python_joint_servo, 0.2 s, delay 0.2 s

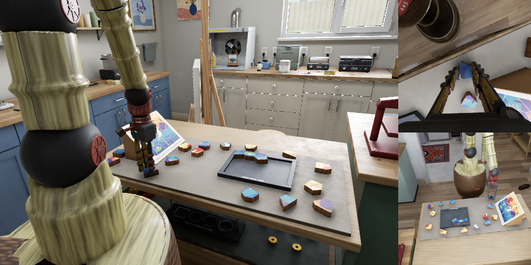R joints -2 4 41 110 0 25 42, 455 17 896, 0 0 -100, 65 76 0, 36. Torso joints 244. Base. Camera -326 -277 1359, 92 11 -38, 11 -99 -3
arm.servo_j([-0.037, 0.068, 0.709, 1.912, 0.001, 0.444, 0.740])
arm.gripper.move(0.036)
torso.move(0.244)
base.move(0.000, 0.000, 0.000)

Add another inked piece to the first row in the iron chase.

arm.servo_j([0.043, 0.034, 0.669, 1.913, 0.001, 0.517, 0.493])
arm.gripper.move(0.027)
